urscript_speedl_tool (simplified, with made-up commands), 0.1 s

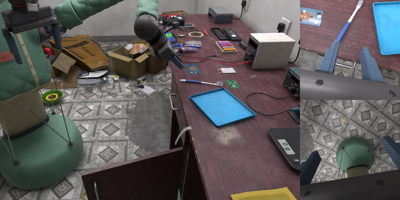R -316 276 614, 0 100 0, -67 0 -75, 110. L 119 430 851, 64 75 15, 11 10 -99, 37. Camera 1298, 0 59 81, 100 0 0

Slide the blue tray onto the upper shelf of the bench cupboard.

right: speedl(in_tool([0.000, 0.002, 0.000, 0.00, 0.00, 0.00]), a=5)
right: rq_move(0)
left: speedl(in_tool([-0.086, 0.203, 0.001, 0.26, 0.41, -0.43]), a=5)
left: rq_move(183)
